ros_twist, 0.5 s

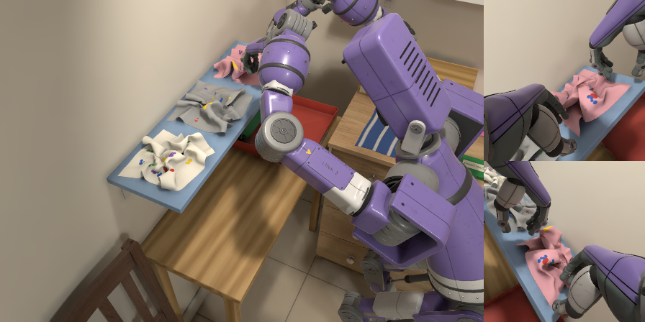R 585 -233 395, 5 3 -100, 87 49 6, 36, tips 15 21 124, 21 72 125, 4 73 125, -13 73 122. L 572 -78 398, 5 -1 -100, -98 18 -5, 36, tips 15 -21 124, 21 -72 125, 4 -72 125, -12 -73 122. Base. Camera 36 838 1168, 38 -56 -73, -85 -53 -4

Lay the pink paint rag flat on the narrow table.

right_twist: {linear: {x: 0.008, y: 0.008, z: -0.047}, angular: {x: -0.04, y: 0.07, z: 0.00}}
right_gripper: {position: 0.031}
right_thumb: {thumb_x: 0.001, thumb_y: 0.008, thumb_z: -0.001}
right_index: {index_x: 0.000, index_y: -0.005, index_z: -0.001}
right_middle: {middle_x: 0.000, middle_y: -0.002, middle_z: 0.000}
right_ring: {ring_x: 0.000, ring_y: -0.002, ring_z: 0.000}
left_twist: {linear: {x: 0.027, y: -0.018, z: -0.052}, angular: {x: 0.01, y: 0.09, z: 0.24}}
left_gripper: {position: 0.034}
left_thumb: {thumb_x: 0.000, thumb_y: 0.000, thumb_z: 0.000}
left_index: {index_x: 0.000, index_y: 0.000, index_z: 0.000}
left_middle: {middle_x: 0.000, middle_y: 0.002, middle_z: 0.000}
left_ring: {ring_x: 0.000, ring_y: 0.002, ring_z: 0.000}
cmd_vel: {linear: {x: 0.000, y: 0.000}, angular: {z: 0.000}}
